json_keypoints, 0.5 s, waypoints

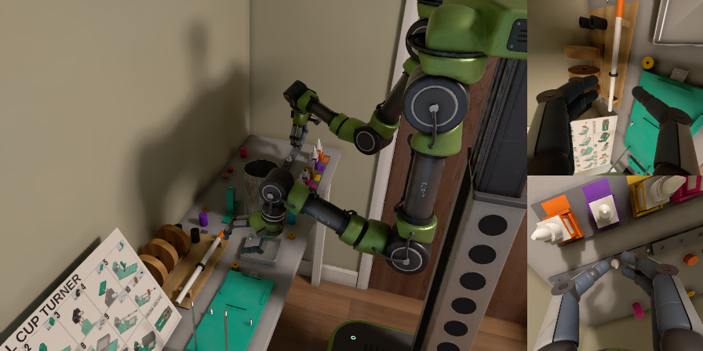R 495 -479 898, 2 11 -99, 23 97 11, 16, tips 0 -17 145, 12 16 147, -12 16 147. L 507 201 929, 71 0 -71, -71 0 -71, 47, tips 0 33 145, 12 -31 147, -12 -31 147. Base. Camera 157 1104 1751, 25 -81 -53, -95 -30 2
{"right": {"points": [492.8, -491.5, 1017.4, 490.7, -496.3, 896.2, 499.1, -461.4, 900.0], "thumb": [0.0, -17.1, 145.3], "index": [11.5, 16.3, 146.9], "middle": [-11.5, 15.9, 146.6]}, "left": {"points": [421.9, 201.4, 1013.4, 483.2, 201.4, 904.9, 530.6, 201.4, 952.5], "thumb": [0.0, 32.8, 145.3], "index": [11.5, -31.5, 146.6], "middle": [-11.5, -31.5, 146.6]}, "base": [0.0, 0.0, 0.000]}

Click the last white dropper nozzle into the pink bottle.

{"right": {"points": [530.0, -497.3, 951.6, 529.5, -502.2, 830.4, 535.7, -467.2, 834.2], "thumb": [0.0, -16.8, 145.3], "index": [11.5, 15.8, 146.5], "middle": [-11.5, 15.7, 146.6]}, "left": {"points": [421.9, 201.7, 1013.3, 483.2, 201.6, 904.7, 530.7, 201.7, 952.4], "thumb": [0.0, 33.4, 145.9], "index": [11.5, -32.3, 146.9], "middle": [-11.5, -32.3, 146.9]}, "base": [-0.9, 0.0, 0.000]}
